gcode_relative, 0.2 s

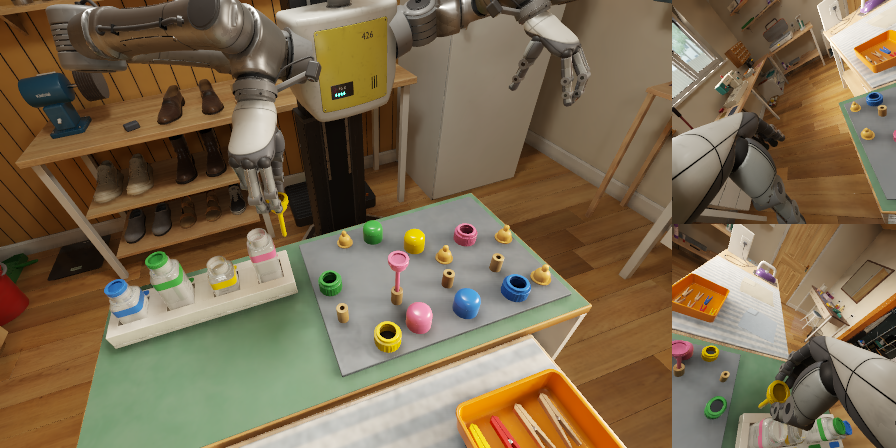R 564 -375 1085, 1 0 -100, 84 -55 1, 28, tips 15 28 134, 26 73 136, 7 72 135, -11 47 60. L 530 242 1096, 0 0 -100, -96 -29 0, 104, tips 9 10 133, 25 -112 135, 7 -113 135, -11 -113 131. Base. Camera 1024 -445 1413, -70 26 -66, 42 90 -9

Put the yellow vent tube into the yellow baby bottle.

T1 G91 G1 X-17.3 Y-42.4 Z5.9 A0.1 B0.5 C-3.5 S13.4
